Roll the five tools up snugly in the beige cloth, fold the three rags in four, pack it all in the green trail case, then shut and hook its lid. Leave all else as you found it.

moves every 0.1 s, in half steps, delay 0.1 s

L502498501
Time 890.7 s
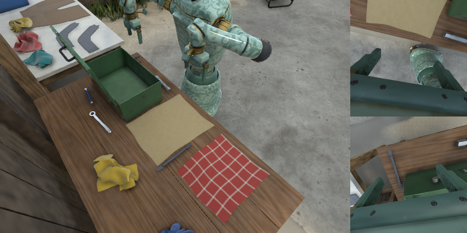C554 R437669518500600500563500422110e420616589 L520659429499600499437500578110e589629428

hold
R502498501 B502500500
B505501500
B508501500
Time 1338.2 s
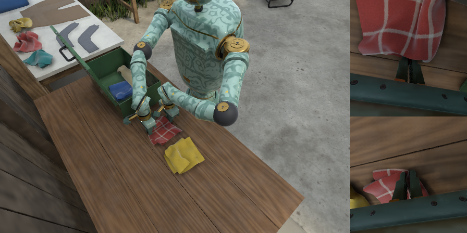C554 R464714378506599492439511579007e458645453 L488714398500600500439500579005e543641353

L504504496
hold
L503506499500498500490
hold
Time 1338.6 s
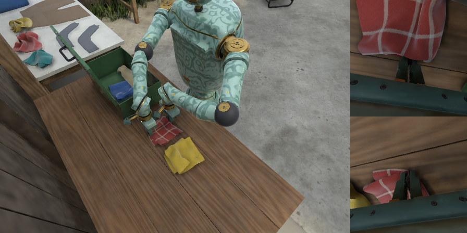C554 R465714377506599492439511579007e459645453 L489714397500600500439500579005e544641353

L503504499501500498500
hold
hold
R499484502503500504500e502508501 L503484499497500496500
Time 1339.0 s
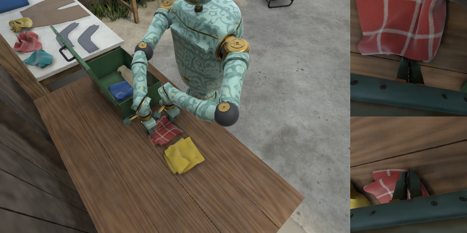C554 R465714377506599492439511579007e459645453 L489714397500600500439500579003e544641353

R495462506506500505500e498498499 L502464501494500495500
R494448508506500505500e491480500 L499448502494500495500
R495442509e483470503 L498444504496500496500
R496440507500500500500 L498442504497500496500
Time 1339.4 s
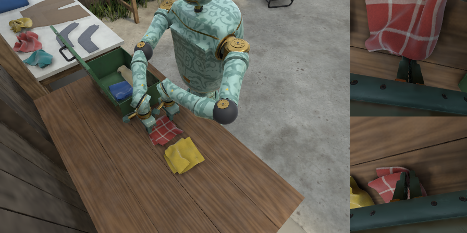C554 R464708378504600495439506579007e458644453 L489707397502600497439504579003e541636353

R498440504 L498442504
R501458503 L498460504
L499482502
hold
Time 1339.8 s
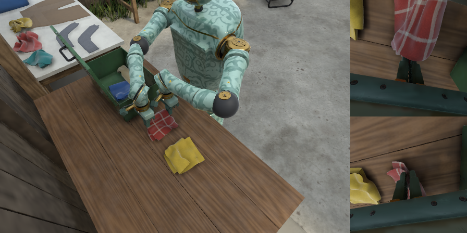C554 R464696379503600494439506579007e454638454 L489696398504600495439506579003e540628353

R500500500
L500500500498500499500
R501494503 L502494501
R499476502 L498476504
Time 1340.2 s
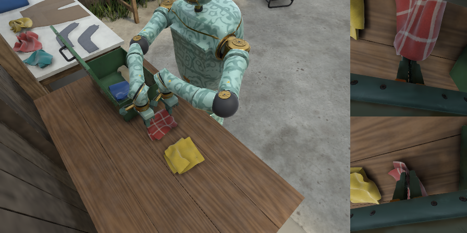C554 R464696379504600495439506579007e455638454 L488696398504600495439507579003e540628353

R499454502499500497500 L497456505
R501432503 L496436507
R499422506 L496424507
R496418507 L496418504
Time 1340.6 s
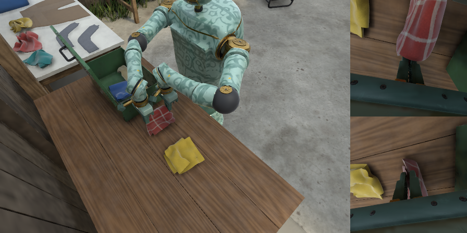C554 R464688379505600494439507579007e453633454 L488687398504600495439507579003e539621354

R496416507500502500500 L496416503498502499500
R493412510500510500500 L496412503498510499500
R493408514501518498500 L498408504500518500500e510454512
R490406520501522498500 L498404504500524500500
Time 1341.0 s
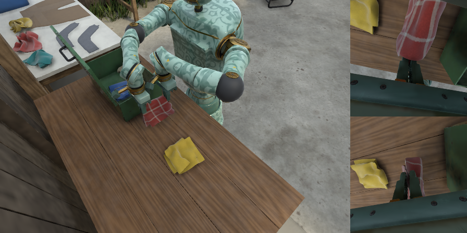C554 R462669380504600494441507581007e452622456 L487669399504600494441508581003e541609356

R485410521500524500500 L497406501501524498500
R483422525500524500500 L497420501501524498500
R482442531500524500500 L496442503500526500500
R480464535500526500500 L492464503498528499500
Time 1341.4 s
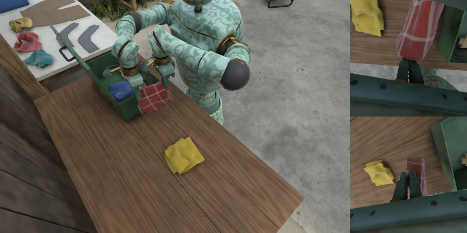C554 R459651385504600493456508589007e450611459 L487650400503600494456507590003e543599359

R476480539500530500500 L487480507496530498500
R472486546500530500500 L481486515497530501500
R470488554498530499500 L475488523497532501500
R467490562498530499500 L470490528497532501500
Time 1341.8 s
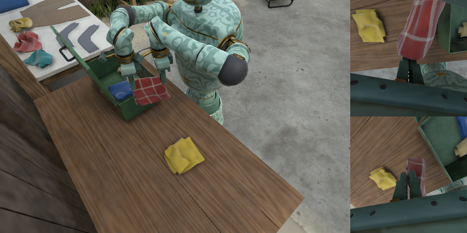C554 R454645393502600492476508597007e441608467 L484644401502600492477509597003e540597361

R464492567498530499500e445508555 L466492532498530499500
R462492570499530497500e447512561 L462492535498530499500e450506519
R461492572498532499500 L460494538497530501500
R460496574500532500500 L460496540497530501500
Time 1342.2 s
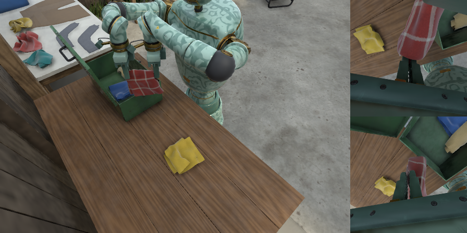C554 R446643407500599489498511599007e429609480 L477642408501599490499510599003e531597365

R461496572500530500500 L457496541497532501500
R463498573501530498500 L457496541497532501500
R464498571498530499500 L459498537497530501500
R465500570498530499500 L457498536499530502500
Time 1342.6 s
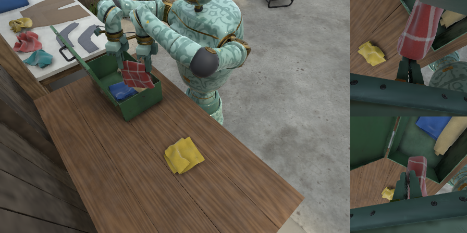C554 R438642422498599488521512597006e420611495 L468642416498599488522512597003e520598372

R466500568500532500500 L457500536499530502500e456520529
R466500568499532502500 L456500538498530504500e455524531
R466500568499530502500 L453500539498532504500e456524534
R467500569499530502500 L451500540496532503500e455522540
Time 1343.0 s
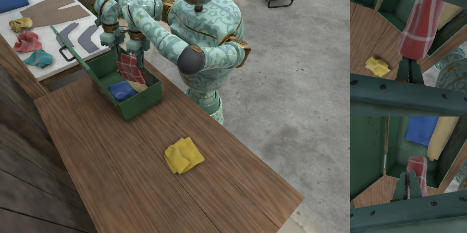C554 R430642437494599487543514589006e415613510 L458642424495599488543513589003e510602379

R467500569499530502500 L450502542496530503500
R468502571500530500500 L447504543498530504500
R469502570500530500500 L448502541499530502500
R472502564499528502500 L451502540499528502500
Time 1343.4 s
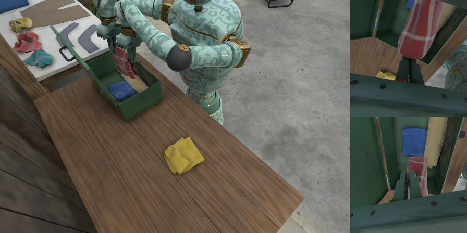C554 R423642452491599488562516577006e413615525 L447642433491599488562516577003e501606388

R476502557499526502500 L455504536498526504500
R479502545499520502500 L463504528498520504500
R486502533500514500500 L474502520498514504500e480520530
R494502517500508500500 L487500512499508502500
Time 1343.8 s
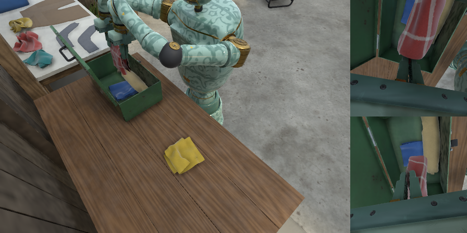C554 R417643464487599488575517564006e414617537 L437643441488599489575517564003e494610398

R500500504 L496500503
R502498501502500501500
hold
hold
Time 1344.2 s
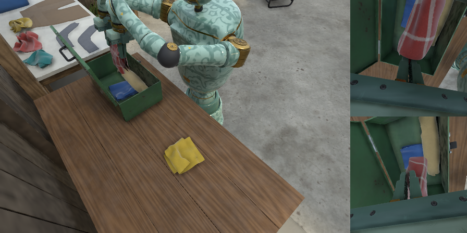C554 R416643466487599489577517561006e414617539 L435643442487598489577517561003e493612400

hold
hold
hold
R501502498 L500500500
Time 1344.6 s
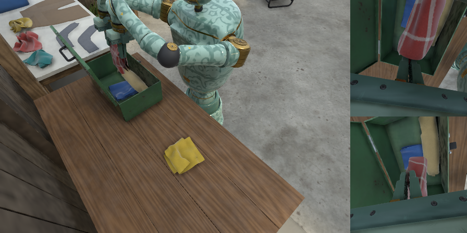C554 R416643466487599489577517562006e414617539 L435643442487598489577517561003e493612400

R490512493496500504500 L490512493496500504500
R480526486491500509500 L480526486493500510500
R470540480488500514500 L471540478488500514500
R463548475486500520500 L463548475486500518500
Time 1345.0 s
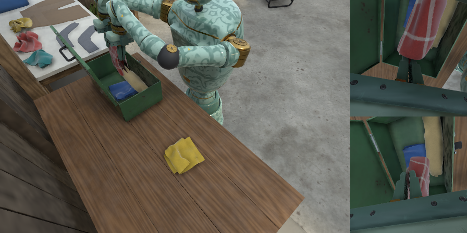C554 R414646464484598486576521561006e414619539 L433646440484598486576521561003e492615400

R462552474486500520500 L463552475486500520500
R463554477486500520500 L463554475486500520500
R464556477487500516500 L465556476487502516500e496564500
R466558478490500511500 L466558478489502512500e495564506
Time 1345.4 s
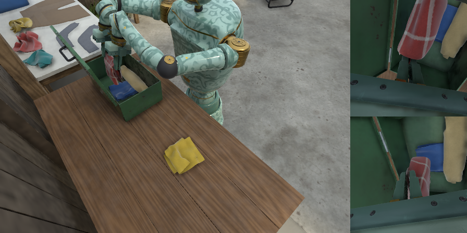C554 R406658459471593477572537558006e413628541 L425657435471593477572537558003e491626399

R467560481493500510500 L468560479490500511500
R471560483493500510500 L471560481493500510500
R480562487494500508500 L481562488494500508500
R488562492496500504500 L490562493
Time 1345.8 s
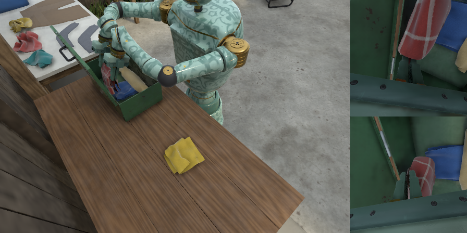C554 R398671455464589471569546556006e414636542 L418670431464589471569546556003e491639400

R495552497 L496552496
R500536500 L499538497
R502518501 L502518501
L502504501
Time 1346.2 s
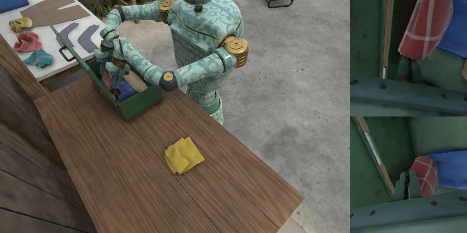C554 R397682453463588470569548555006e414642542 L416681429463588470568548555003e492646400

hold
L502500501499500502500
hold
hold
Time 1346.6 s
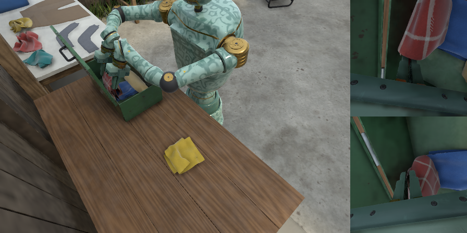C554 R397683453463588470568548555006e415643542 L416682429462587470568548555003e492646400

hold
hold
hold
hold
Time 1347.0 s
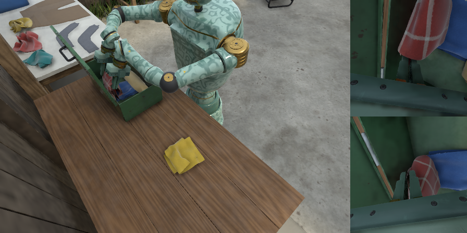C554 R397683453463588470568548555006e415643542 L416682430462587469568549555003e492646400

hold
hold
hold
R510502507 L511502505
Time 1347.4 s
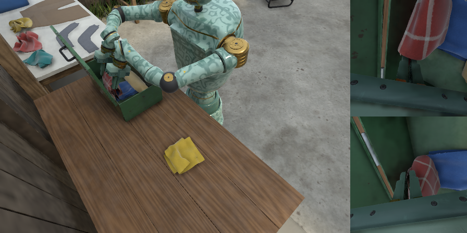C554 R397683453463588470568548555006e415643542 L416682430462587469568549555003e492646400

R520508514 L519508512501500498500
R528514521503500499500 L526516520502502496500
R530520524504502496500 L531520523504502496500
R530526524506500492500 L533526523506500492500
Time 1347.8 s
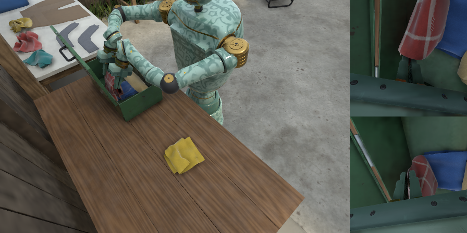C554 R400684456463588470569548555006e415643545 L419684432463588470569547555003e492648399

R531530523507500490500 L531530523508500488500
R528534523509500491500 L528532523508500488500
R529534522510500489500 L529534522508500488500
R529534522511500488500 L529534522511500488500
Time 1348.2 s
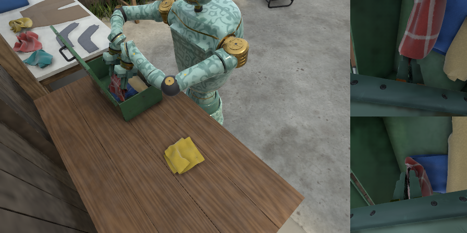C554 R406691461468591475571541557006e416645547 L426690437469592475572540557003e493651399

R528536521512500486500 L528534521512500486500
R526536520513500484500 L526536520513500484500
R526536520513500484500 L526536520513500484500
R521530515509500487500 L521528515511500488500
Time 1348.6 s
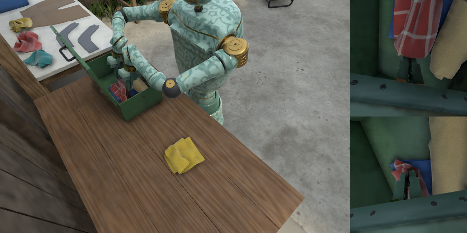C554 R412698465478596483575528560006e417647547 L432698441479596483575527560003e494655399

R513520509506500492500 L515520510506500492500
R506508505 L508510506
R503502504501500498500 L504502502501500498500
hold
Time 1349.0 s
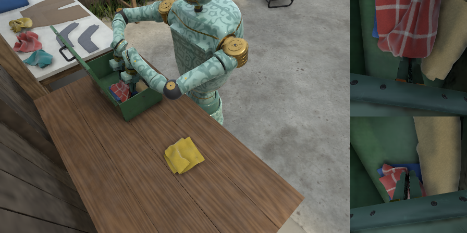C554 R415703468484598488576520561006e417648547 L435703444485598488577519561003e495658400

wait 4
L501500498
hold
hold
hold
R502508501503502499500 L503508504503500499500
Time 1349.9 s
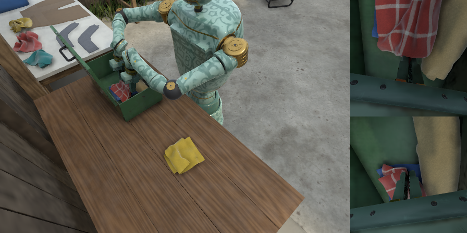C554 R415703468485598488577520561006e417648547 L435703443485598488577519561003e495658400

R504514502504502497500 L504516504504500497500
R504512502 L503512504
hold
hold
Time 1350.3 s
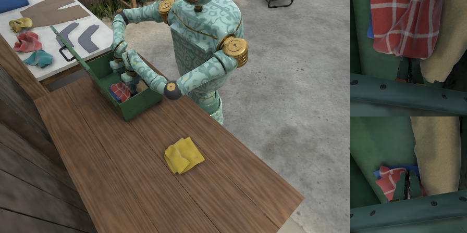C554 R416706468486598489577518561006e417649546 L435705444486599489577517561003e496659400

hold
R500498500500500500528 L502500501500500500530
hold
hold
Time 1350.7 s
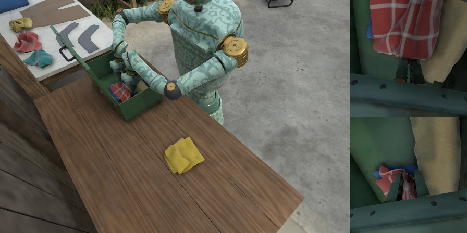C554 R416706468486598489577518561035e417649546 L435705444486598489577517561021e495659400

hold
L501498498
hold
hold
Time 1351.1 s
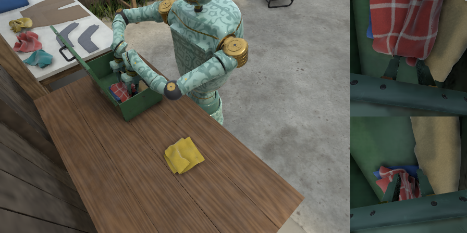C554 R416706468486598489577518561034e417649546 L435705444486598489577517561033e496659400

hold
R504476502501498498500 L501476503501498498500
R504450502502498496522 L501450503501498498522
R504426502502498496500 L501424503502500496500
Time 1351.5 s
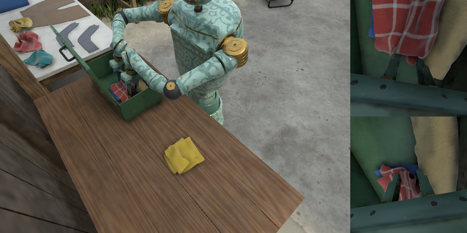C554 R416702468487599490577517562034e417649546 L435702444487599490577516562033e495658400

R503412499504500496500 L501412498e485444495
R502404496504500496500 L500406496504500497500e488438494
R502404492504498496500 L499404493504498496500e490432493
R502406487504494496500 L505404491503492495500e493424492
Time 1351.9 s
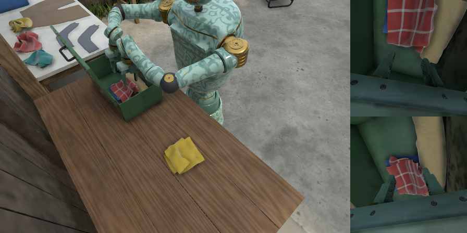C554 R416683468490599492577513562056e415640545 L435683444489599492577514562055e492646398

R503408481504488496500 L510408489503488495500
R506410471504484496500 L517410484504484496500
R508414466504484496500 L522412480504482496500
R509432469504486497500 L522430480504486496500
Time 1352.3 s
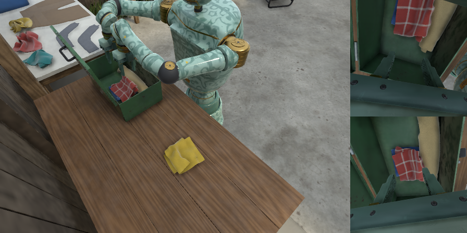C554 R417664463494600494571508570056e413630537 L438664441493600494571509570055e492629396

R507454477501490498500 L517452484502490496500
R505478487 L510476494501494498500
R500492496500498500500
hold
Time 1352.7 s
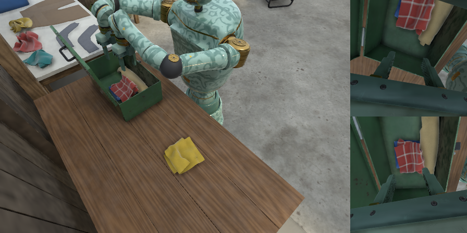C554 R418656459495600495567507574056e412623530 L441655438495600495567507574055e494619393

hold
R502500501 B500501500
B500508500
B500521500
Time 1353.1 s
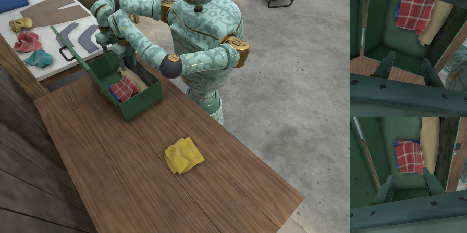C554 R418656459495600495567507574056e412623530 L441655438496600495567507574055e495619393

B500535500
L506498492 B500547501
B500554501
B500557500
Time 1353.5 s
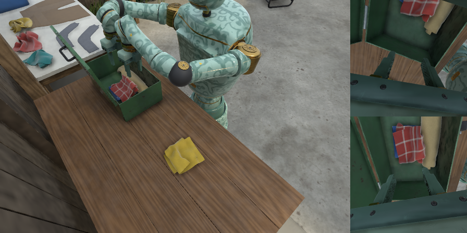C554 R428656445495600495566507574056e421623519 L451655425496600495567507574055e503619382

B500557500
B500552500
B500542500
B500529501
